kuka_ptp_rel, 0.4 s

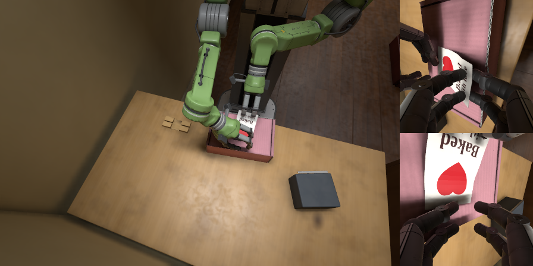R joints -8 0 56 33 72 -106 -57, 523 18 900, -6 62 -78, -9 78 62, 21, tips 19 -18 147, 18 19 146, -18 19 147, -18 -19 147. L joints -48 -40 55 87 3 -97 82, 404 8 910, 55 5 -83, -83 -8 -55, 4, tips 18 12 146, 18 -8 145, -18 -8 145, -18 11 145. Torso joints 793. Base. Camera 821 -8 1561, -39 -19 -90, -31 95 -6

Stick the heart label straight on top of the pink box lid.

R: PTP_REL {A1 0.06, A2 -2.37, A3 4.40, A4 -0.65, A5 0.77, A6 -1.58, A7 1.58}
R: GRIP(29.6)
L: PTP_REL {A1 -3.84, A2 -18.27, A3 -6.06, A4 20.95, A5 -14.76, A6 8.70, A7 3.52}
L: GRIP(19.7)
L: SET_thumb({thumb_x 0.0, thumb_y 7.5, thumb_z 1.5})
L: SET_index({index_x 0.0, index_y -9.8, index_z 1.9})
L: SET_middle({middle_x 0.0, middle_y -10.1, middle_z 1.7})
L: SET_ring({ring_x 0.0, ring_y 8.6, ring_z 2.1})
SET_torso({t1 -2.6})
